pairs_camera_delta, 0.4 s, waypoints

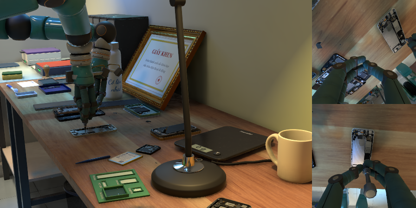R -206 31 1247, 3 97 25, 54 19 -82, 3, tips 0 -9 145, 12 9 146, -12 13 146. L -206 0 1389, -18 98 1, -34 -5 -94, 0, tips 0 6 145, 12 -4 146, -12 -3 146. Base. Camera 391, -2 -97 -25

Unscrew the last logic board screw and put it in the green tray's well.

R: position x=+0 y=+1 z=+0 grip=-3 thumb thumb_x=+0 thumb_y=+14 thumb_z=-7 index index_x=+0 index_y=-5 index_z=-2 middle middle_x=+0 middle_y=-17 middle_z=-8 | L: position x=-1 y=+1 z=+0 rotation rx=-0.3 ry=-0.1 rz=-0.3 thumb thumb_x=+0 thumb_y=-2 thumb_z=-1 index index_x=+0 index_y=+2 index_z=-1 middle middle_x=+0 middle_y=+2 middle_z=+0 | base forward=+1 left=+0 turn_left=+0.0
